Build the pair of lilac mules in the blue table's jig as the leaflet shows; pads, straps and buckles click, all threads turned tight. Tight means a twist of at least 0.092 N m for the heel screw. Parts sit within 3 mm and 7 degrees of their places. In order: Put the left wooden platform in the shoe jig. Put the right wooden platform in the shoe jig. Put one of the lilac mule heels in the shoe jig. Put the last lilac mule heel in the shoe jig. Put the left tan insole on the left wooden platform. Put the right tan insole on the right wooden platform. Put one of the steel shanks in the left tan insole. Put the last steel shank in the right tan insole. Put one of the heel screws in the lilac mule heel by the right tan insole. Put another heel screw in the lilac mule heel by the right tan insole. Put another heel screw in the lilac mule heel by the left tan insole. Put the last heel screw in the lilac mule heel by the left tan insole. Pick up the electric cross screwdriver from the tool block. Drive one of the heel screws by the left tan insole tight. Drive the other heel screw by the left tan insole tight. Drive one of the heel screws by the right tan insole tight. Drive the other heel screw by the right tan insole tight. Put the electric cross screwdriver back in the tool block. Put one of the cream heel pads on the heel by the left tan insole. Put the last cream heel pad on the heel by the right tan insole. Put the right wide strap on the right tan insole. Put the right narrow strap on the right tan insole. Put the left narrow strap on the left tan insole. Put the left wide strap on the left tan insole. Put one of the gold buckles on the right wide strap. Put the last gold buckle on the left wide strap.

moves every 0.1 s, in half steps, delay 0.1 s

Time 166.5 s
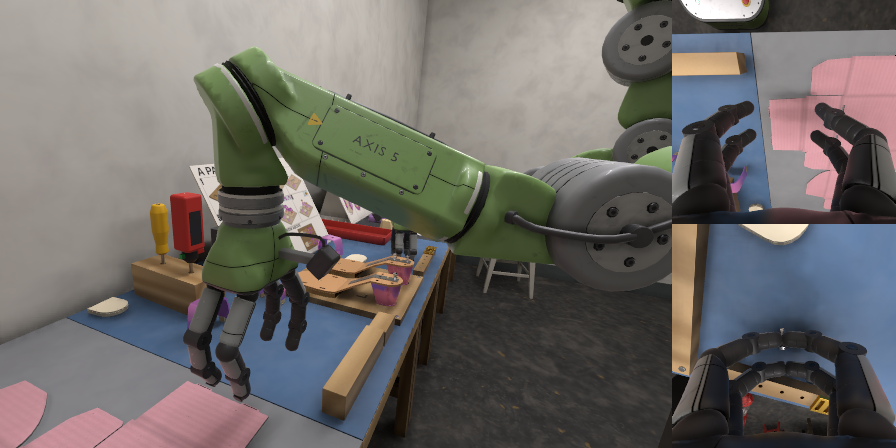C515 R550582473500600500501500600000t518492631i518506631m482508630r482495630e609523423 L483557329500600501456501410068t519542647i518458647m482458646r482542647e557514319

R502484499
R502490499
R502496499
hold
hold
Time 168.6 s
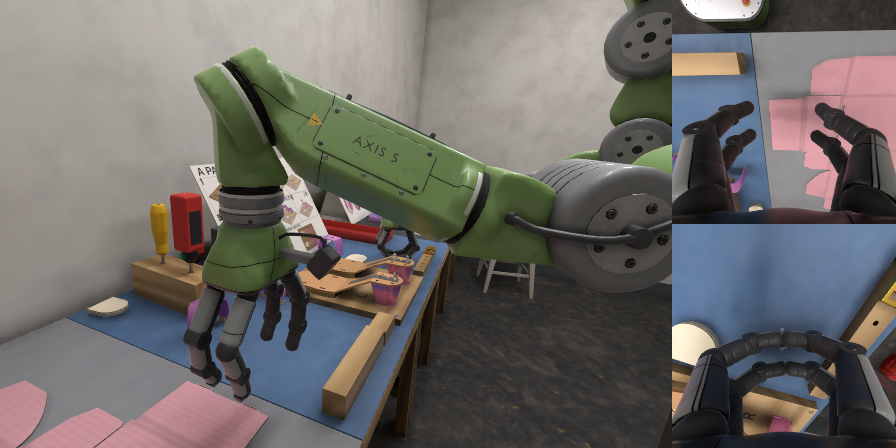C515 R545582472500600500600500492000t518492631i518506631m482508630r482495630e606526424 L483557329500600501456501410068t519542647i518458647m482458646r482542647e557514319

R496502497500562500500
R499502498500538500500
R499500498500514500500
hold
R502498499
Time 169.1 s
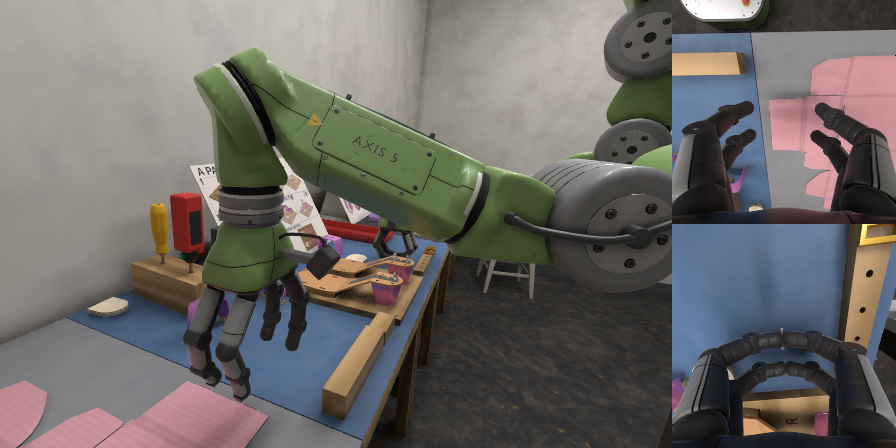C515 R544582471500600500588500452000t518492631i518506631m482508630r482495630e605527425 L483557329500600501456501410068t519542647i518458647m482458646r482542647e557514319

hold
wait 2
R502504499
R502510499
R503514501
R502512499501502502500
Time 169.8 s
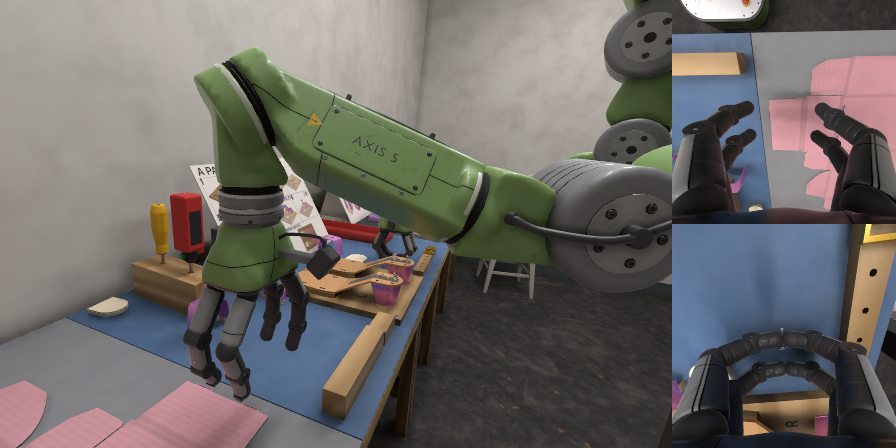C515 R544584471500600500588500452000t518492631i518506631m482508630r482495630e605527425 L483557329500600501456501410068t519542647i518458647m482458646r482542647e557514319

R502508499
R502506499
hold
hold
hold
